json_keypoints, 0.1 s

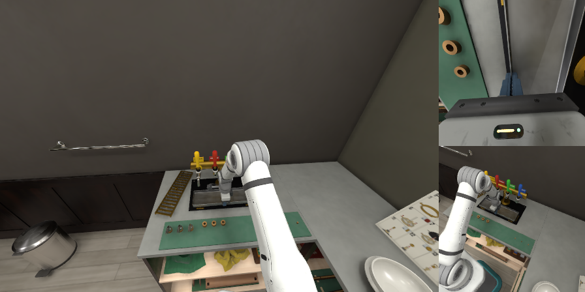R 585 206 35, 0 0 -100, 98 22 0, 2. Base. Camera 13 162 806, 84 11 -53, 13 -99 0
{"arm": {"points": [584.9, 206.5, 154.5, 574.5, 203.9, 34.5, 596.2, 208.7, 34.5]}, "base": [0.0, 0.0, 0.000]}

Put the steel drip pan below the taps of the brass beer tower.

{"arm": {"points": [584.3, 206.4, 146.7, 575.6, 204.1, 26.6, 595.4, 208.5, 26.8]}, "base": [0.1, 0.0, 0.000]}
